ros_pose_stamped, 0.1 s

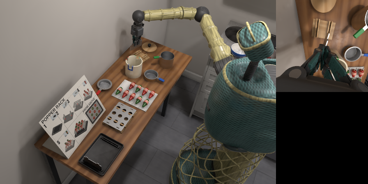R 630 -654 191, 1 -1 -100, -65 76 -1, 2. Base. Camera 717 1006 1464, -6 -67 -74, -100 1 6
pose: {position: {x: 0.6297, y: -0.6544, z: 0.1908}, orientation: {x: -0.346, y: 0.938, z: -0.004, w: 0.002}}
gripper: {position: 0.0025}
base: {forward: 0.0000, left: 0.0000, turn_left: 0.000}

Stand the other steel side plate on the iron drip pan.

pose: {position: {x: 0.6402, y: -0.5989, z: 0.1943}, orientation: {x: -0.305, y: 0.952, z: -0.001, w: -0.002}}
gripper: {position: 0.0000}
